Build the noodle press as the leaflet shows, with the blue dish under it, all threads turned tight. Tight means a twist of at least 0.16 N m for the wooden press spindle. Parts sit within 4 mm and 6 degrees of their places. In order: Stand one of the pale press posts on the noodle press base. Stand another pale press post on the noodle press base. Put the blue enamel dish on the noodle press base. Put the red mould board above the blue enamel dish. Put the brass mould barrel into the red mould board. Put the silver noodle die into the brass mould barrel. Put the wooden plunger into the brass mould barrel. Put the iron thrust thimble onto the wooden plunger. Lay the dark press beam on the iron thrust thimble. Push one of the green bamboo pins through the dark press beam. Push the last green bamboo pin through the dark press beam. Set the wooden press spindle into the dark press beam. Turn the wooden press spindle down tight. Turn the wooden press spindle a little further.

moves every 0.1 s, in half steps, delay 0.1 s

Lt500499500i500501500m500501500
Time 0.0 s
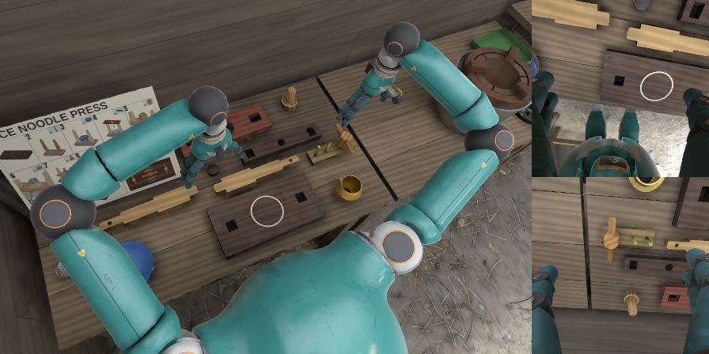C563 R587685399500600499415500447126t500425646i512574647m488574647e640652354 L487686351500600500585500553126t500575645i512426647m488426647e432639302

L489506500501494497500t500491500i500509500m500509500
L473516497502484495500t500488500i500512500m500512500
L446532493504466488500t500489500i500511500m500511500
L419550490504446481500t500492500i500511500m500511500
L399562489502432478500t500493500i500511500m500511500
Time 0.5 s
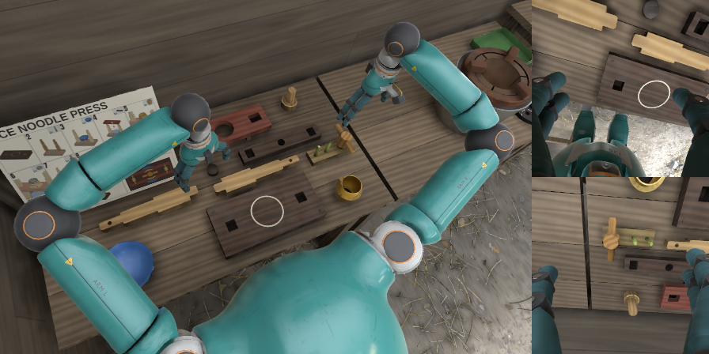C563 R587685399500600499415500447126t500425646i512574647m488574647e640652354 L477693350508600504569492572104t500561646i512440647m488440647e421645294

L394568487499426475500t500494500i500511500m500511500
L394570485496426474500t500494500i500511500m500511500e433542408
L395572484494426472500t500494500i500511500m500511500
L397574484492426473500t500493500i500509500m500509500
L400578480487428473500t500492500i500504500m500504500
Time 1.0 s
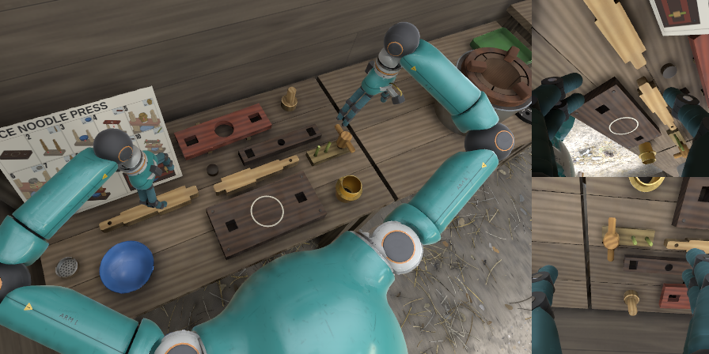C563 R587685399500600499415500447126t500425646i512574647m488574647e640652354 L447714345529595513497488599076t500551646i512458647m488458647e404657271

L409582481486434475500t500491500i500503500m500503500
L421588483487442477500t500502500i500501500m500501500
L444580487489456483500t500496499i500507499m500507499
L471562492494474490500t500498500i500501500m500501500
L490536497499490496500t500496500
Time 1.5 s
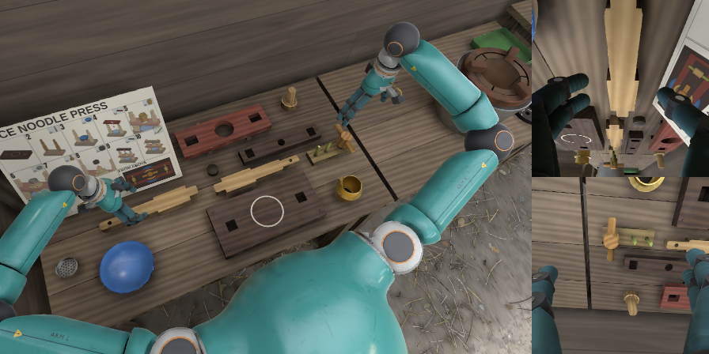C563 R587685399500600499415500447126t500425646i512574647m488574647e640652354 L432733342538591517457501591066t500545646i512462646m488462646e400667259

Lt500498500i500499500m500499500
L500502500500500500500t500497500i500499500m500499500
hold
Lt500499500i500501500m500501500
L501504502t500495500i500505500m500505500
L503510503
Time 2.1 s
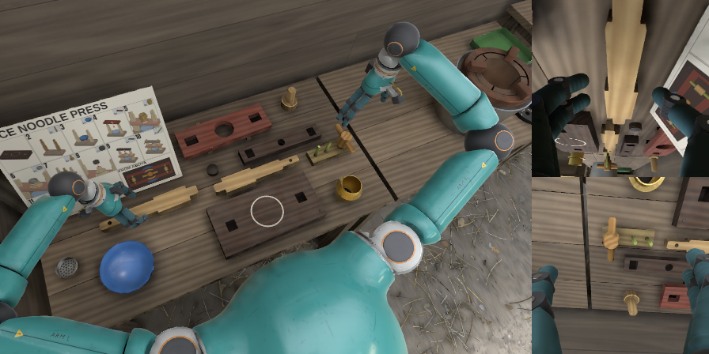C563 R587685399500600499415500447126t500425646i512574647m488574647e640652354 L431735342538591518456501590062t500541646i512462647m488462647e399668259

L503522503t500495500i500505500m500505500e501502508
L501532502t500495500i500505500m500505500
L501536502t500495500i500505500m500505500
L500540500t500495500i500505500m500505500
L500534500t500494500i500505500m500505500
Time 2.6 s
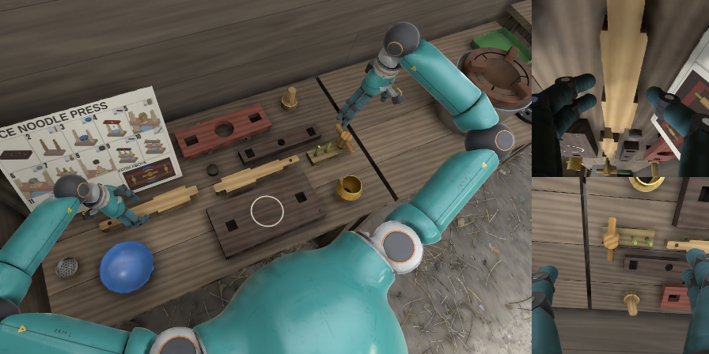C563 R587685399500600499415500447126t500425646i512574647m488574647e640652354 L432742342538591517456501590048t500534646i512469647m488469647e400670261

L500526500t500494500i500505500m500505500
L500514500t500494500i500505500m500505500
Lt500494500i500505500m500505500
Lt500499500i500506500m500505500
Lt500494498i500504499m500504499
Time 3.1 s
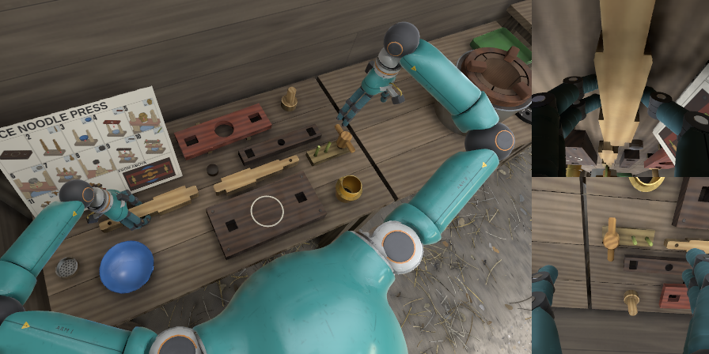C563 R587685399500600499415500447126t500425646i512574647m488574647e640652354 L432747342538591517456501590035t500527646i512476647m488476647e400672262

Lt500485495i500511497m500511497
Lt500476490i500516494m500516494
Lt500475490i500518494m500518494
Li500519494m500518494
Lt500476491
L500490500
L500474500
L500446500
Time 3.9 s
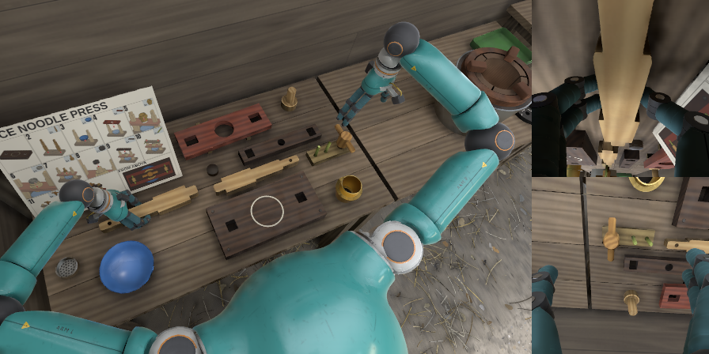C563 R587685399500600499415500447126t500425646i512574647m488574647e640652354 L432746342538591517456501590032t500525645i512476647m488476647e400671261

L500420500
L500420500502500499500
L500440500
L500468500
L500486500
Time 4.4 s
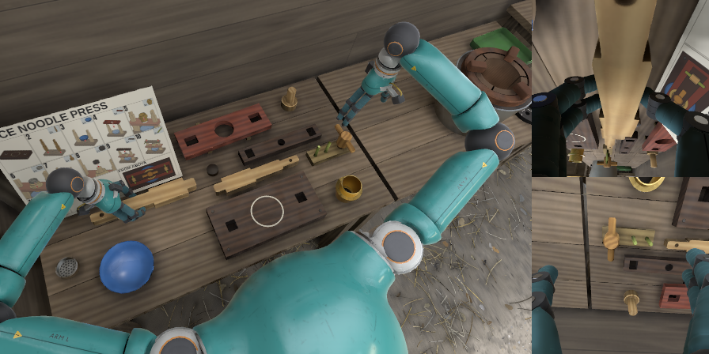C563 R587685399500600499415500447126t500425646i512574647m488574647e640652354 L432729342538591518456500590032t500525645i512476647m488476647e400665259

hold
hold
hold
R500494500 L501494502
R502480499e499492503 L501478502e499500498
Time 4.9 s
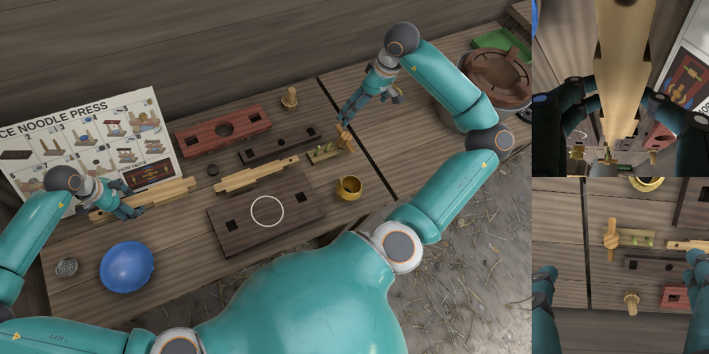C563 R587685399500600499415500447126t500425646i512574647m488574647e640652354 L432728342538591518456500590032t500525645i512476647m488476647e400665259

R501462497e498482505 L500458500e500500494
R501450497503500501500e498474505 L498448501502500499500e500496494
R500454500e499468503 L500456500e500490496
R500458500e498462501 L500460500e503484497
R500460500e499458498 L500460500e504480499
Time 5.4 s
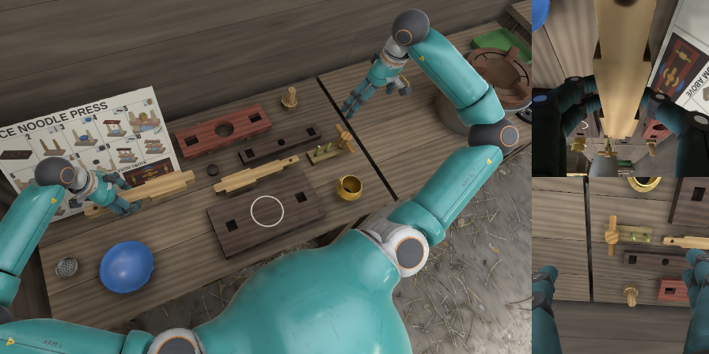C563 R587673398500600500415500447126t500425646i512574647m488574647e640645355 L432716343538591519456500590032t500525645i512476647m488476647e400663258

R500462500e499456496 L500460500e504482499
R500466500e500456496 L500464500e504484499
R500474500499500498500e500458496 L502474499e506490500
Re503466497 L502490499e506500500
R501500502 L499502498499498498500e504508499
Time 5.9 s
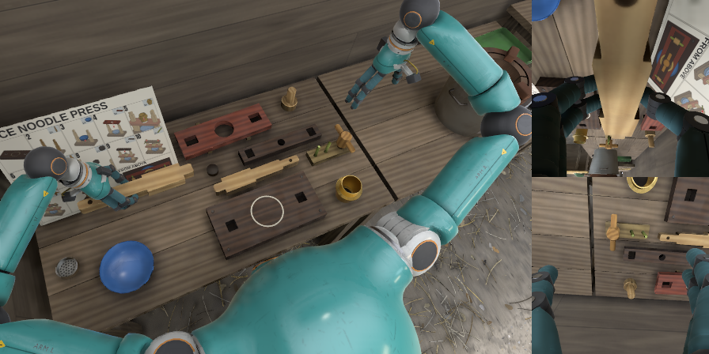C563 R587666398500600500415500447126t500425646i512574647m488574647e640634353 L432708343538591519456500590032t500525645i512476647m488476647e401659258

L499504498
L500500500500500500500
hold
hold
B495498498
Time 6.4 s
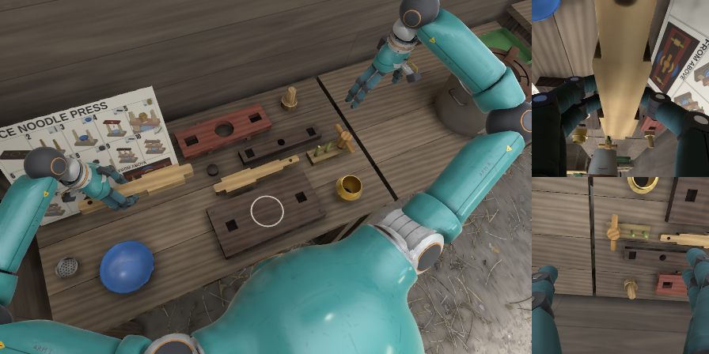C563 R587666399500600500415500447126t500425646i512574647m488574647e640634353 L432709343538591518456500590032t500525645i512476647m488476647e401660258

Li500519493m500519493 B485493494
R503498497 B472487488
B459482483
B450479479
B446477477
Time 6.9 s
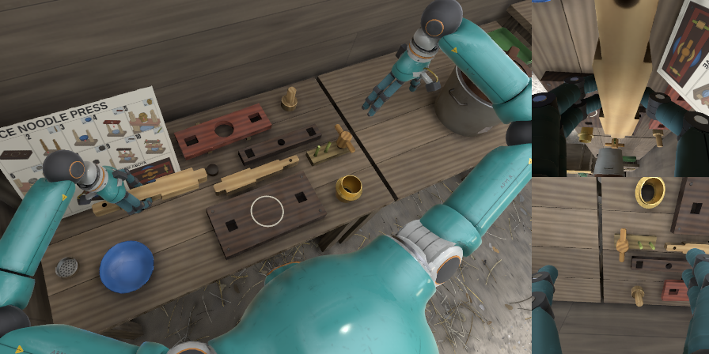C563 R609666386500600500413500451126t500425646i512574647m488574647e659633338 L451709338539591516460500592032t500525645i512476646m488476647e416660254

B445477477
B449478479
L500498500 B456481482
B466485486
B479491491
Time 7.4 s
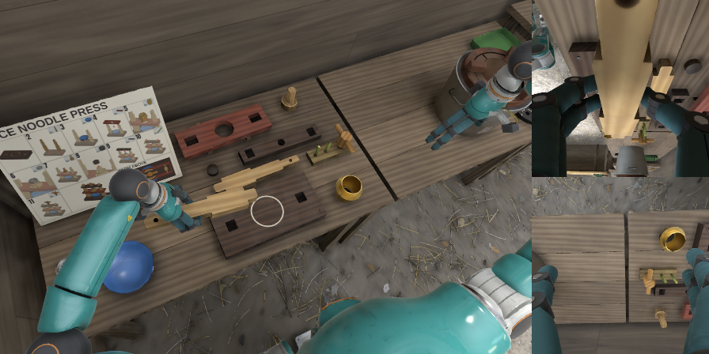C563 R639666365500600500410500457126t500425646i512574647m488574647e688634313 L478709328539591514467500594032t500525645i512476646m488476647e439660247

hold
hold
R495500504497500499500
R500500500
hold
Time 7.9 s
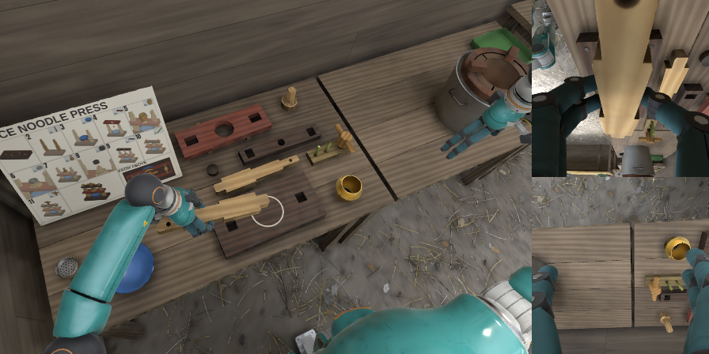C563 R642666363500600499409500458126t500425646i512574647m488574647e689633311 L481709327540591513468500595032t500525645i512476646m488476647e441660247

hold
hold
Rt500501500i500499500m500499500 L503498501503502501500
Rt500509500i500491500m500491500 L519488505510508509500
Rt500512500i500488500m500488500 L540476515520516518500
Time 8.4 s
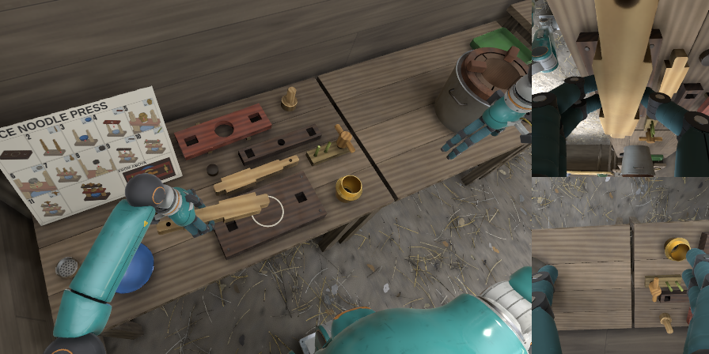C563 R643666363500600499409500458126t500426646i512573647m488573647e689633311 L482709327539591514469498595032t500525645i512476646m488476647e441660247

Rt500511500i500489500m500489500 L573462528535532536500
Rt500508499i500490499m500490499 L601452538545546551500
Rt500506500i500489500m500489500 L617446543547552561500
Rt500506500i500489500m500489500 L622448545547554567500
Rt500506500i500488500m500488500 L624454544543556572500
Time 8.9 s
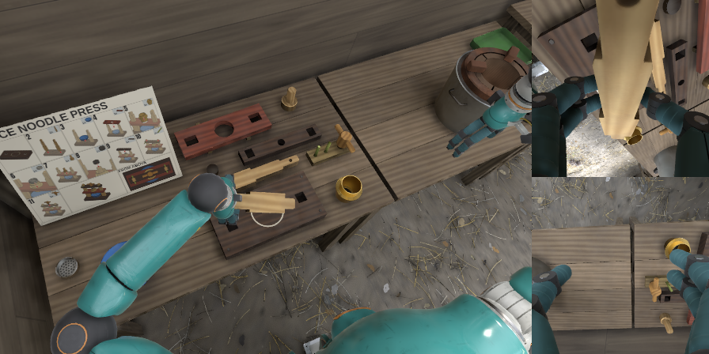C563 R643666363500600499409500458095t500442646i512554647m488554647e689633311 L505698337508592538514461591032t500525645i512476646m488476647e450653265

Rt500507500i500489500m500489500 L625460546538554576500
Rt500508500i500496500m500496500 L628470547533550580500e631450619
Rt500509500i500495500m500495500 L629484547529546581500e652450606
Rt500509500 L622504545525538581500
Rt500499500i500498500m500498500 L611522539519530576500
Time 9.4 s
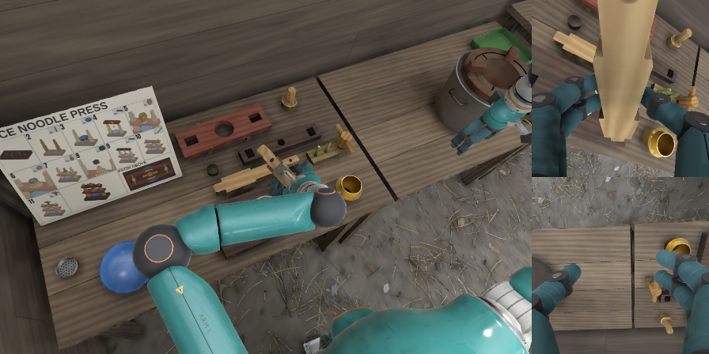C563 R643666363501600499409500458072t500453646i512542647m488542647e689633311 L538690350474568569578473556032t500525645i512476646m488476646e486642295

Rt500506499i500492499m500492499 L576536524513520555500e628488538
Rt500502500i500499500m500499500 L538538511506512532500e581486516
Rt500504500 L510526505503504514500
hold
hold
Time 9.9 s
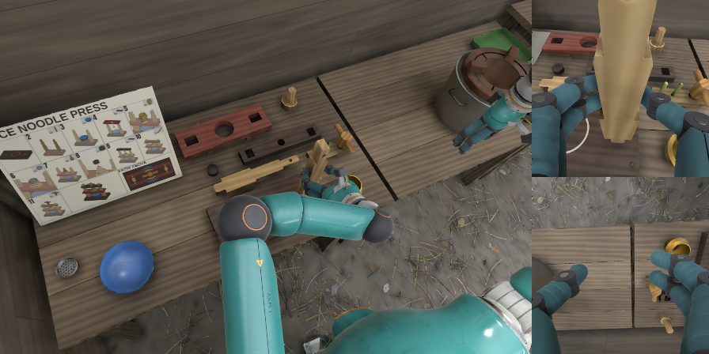C563 R643666363500600499409500458064t500458646i512539647m488539647e689633311 L552697355461549578590501544032t500525645i512476646m488476646e506641300

Rt500501500
hold
L500500500501500502500
L498502501503500503500
L498502501504500505500e509496501
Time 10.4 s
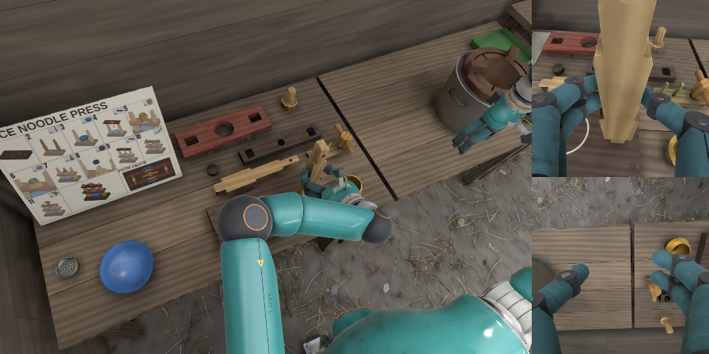C563 R643666363500600499409500458064t500459646i512540647m488540647e689633311 L552697355461547579590501544032t500525645i512476646m488476646e506641300

L499504498503500503500e513486499
L499506498503500501500e515484499
L500508500e513490499
L500510500
L500510500
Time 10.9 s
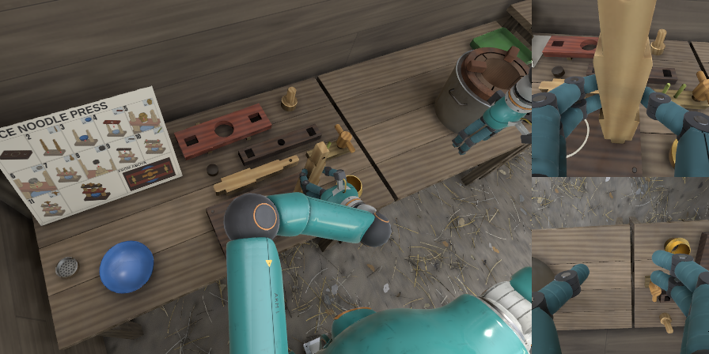C563 R643666363500600499409500458064t500459646i512540647m488540647e689633311 L552699355460546580590501544032t500525645i512476646m488476646e509639300

L500510500
L500510500
L499510498
L499510498
L502510499
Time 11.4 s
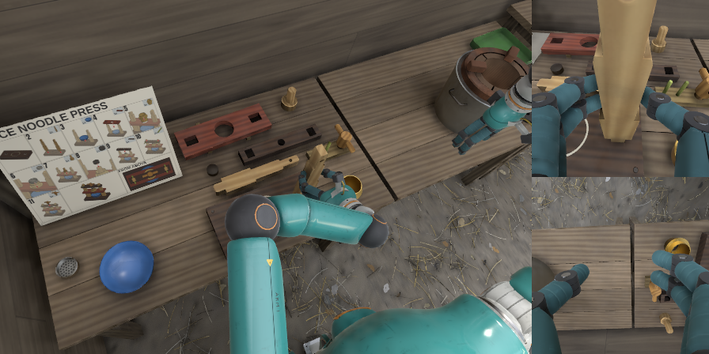C563 R643666363500600499409500458064t500459646i512540647m488540647e689633311 L551702355460546580590501544032t500525645i512476646m488476646e509640300

L502510499
L500510500
L500510500
L500510500
L500510500
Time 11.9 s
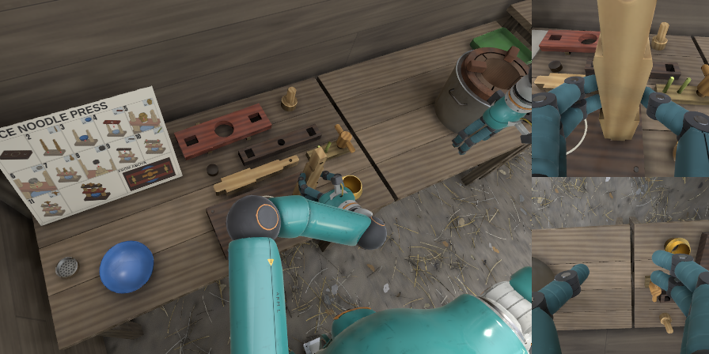C563 R643666363500600499409500458064t500459646i512540647m488540647e689633311 L552705355460546580590502544032t500525645i512476646m488476646e510643301

L500508500
L500508500
hold
hold
hold
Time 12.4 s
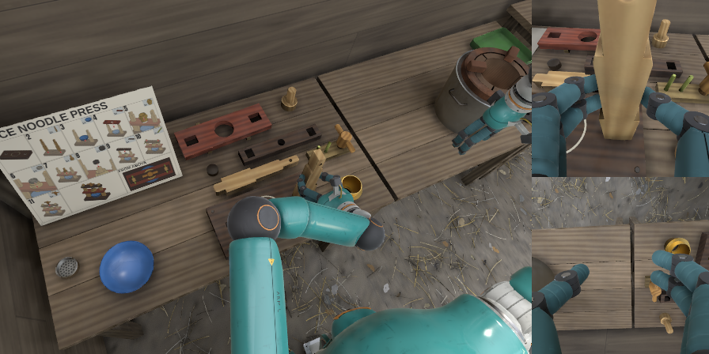C563 R643666363500600499409500458064t500459646i512540647m488540647e689633311 L552707355460546580590501544032t500525645i512476646m488476646e510644301

L499502498t500488497i500510498m500510497
L500504500t500499500i500501500m500501500
Lt500501500i500499500m500499500
Lt500502500i500497500m500497500
Lt500503500i500496500m500496500
L501500497t500507500i500492500m500492500
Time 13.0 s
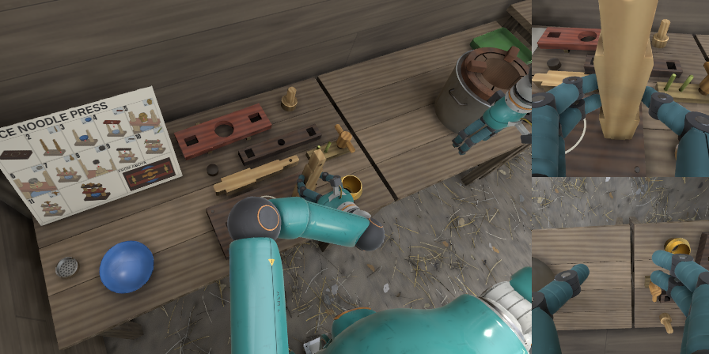C563 R643666363500600499409500458064t500459646i512540647m488540647e689633311 L552707355460546580590501544039t500529646i512473647m488473647e510644301

L507490484t500509500i500491500m500491500
L516478468e518470497
L519470454498500501500e528450494
L514466443496500500500t500501500e524438491
L483466444490500497500e489434483
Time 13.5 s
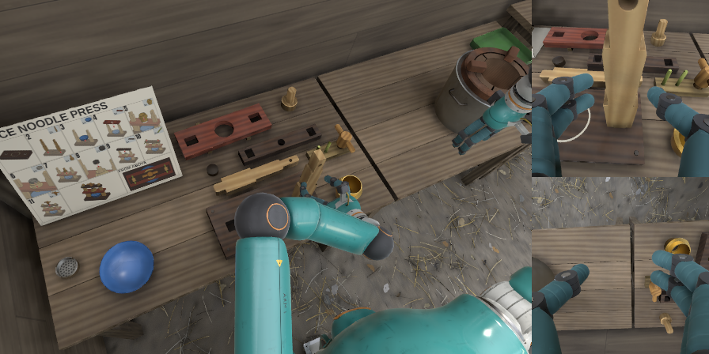C563 R643666363500600499409500458064t500459646i512540647m488540647e689633311 L555702346461547579590502544056t500537646i512465647m488465647e515635300

Re500500500 L443470453483500494500e438442477
L406476474477500492500
L384488493475500490500
L375492516475498490500e354490445
L376502528475498490500
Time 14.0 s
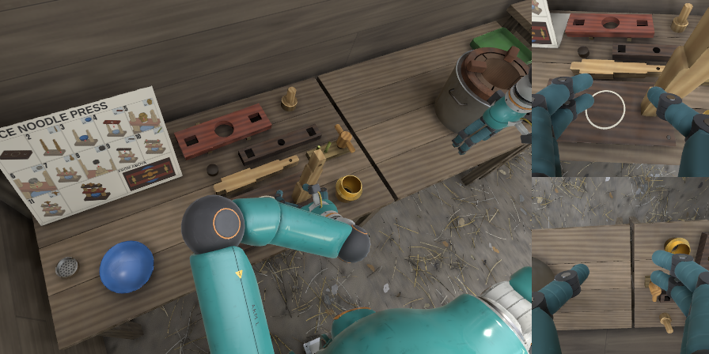C563 R643666363500600499409500458064t500459646i512540647m488540647e689633311 L531697341465564568590504543056t500537646i512464647m488464647e486625290

L381506542479500491500
L384510549481500490500
L387512556483500489500
L388512560486500491500e451514461
L392514559486502491500e465512471
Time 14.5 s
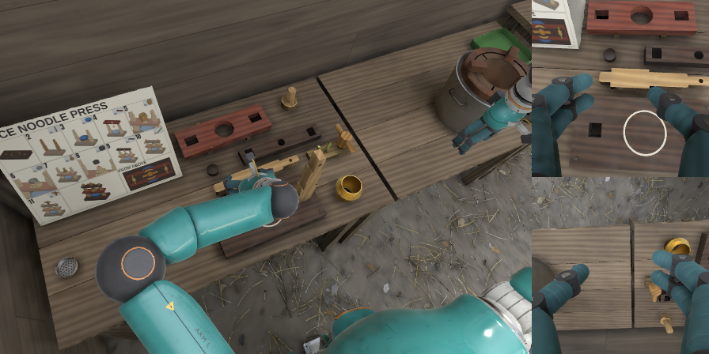C563 R643666363500600499409500458064t500459646i512540647m488540647e689633311 L500700354472578555590503543056t500537646i512464647m488464647e464628275

L400512558488502492500
L425510544493500494500
L451504528496500495500
L477502513
hold
